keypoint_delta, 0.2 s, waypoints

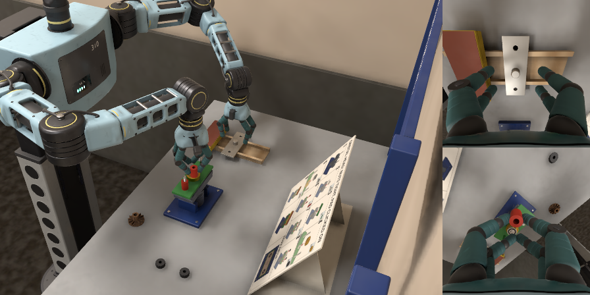R -68 820 935, 0 100 0, -97 0 -25, 13, tips 19 -15 131, 19 15 131, -19 6 128, -19 -6 128. L 63 971 1268, 0 100 0, 90 0 -44, 68, tips 19 42 131, 19 -43 131, -19 -42 131, -19 42 131. Base. Camera 1035, 1 63 78, 100 -1 0

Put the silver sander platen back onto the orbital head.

R522503606487500484513500515t500508497i500487495m500496498r500504498 L500500500496500502504500498t500500500i500500500m500500500r500500500 B500500500
